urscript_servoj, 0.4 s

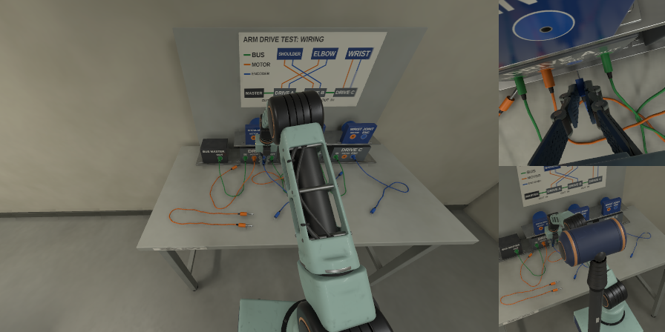R joints -14 50 -9 76 9 38 -1, 703 94 61, 29 1 -96, 7 -100 1, 11. Torso joints 321. Base. Camera 3 139 664, 74 3 -67, 4 -100 0
servoj([-0.2520, 0.8679, -0.1646, 1.3288, 0.1485, 0.6667, -0.0092])
rq_move(234)
set_torso([0.321])
set_base([0.000, 0.000, 0.0000])

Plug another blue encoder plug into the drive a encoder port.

servoj([-0.2475, 0.9150, -0.1697, 1.2328, 0.1487, 0.7200, 0.0073])
rq_move(255)
set_base([0.000, 0.000, -0.0001])
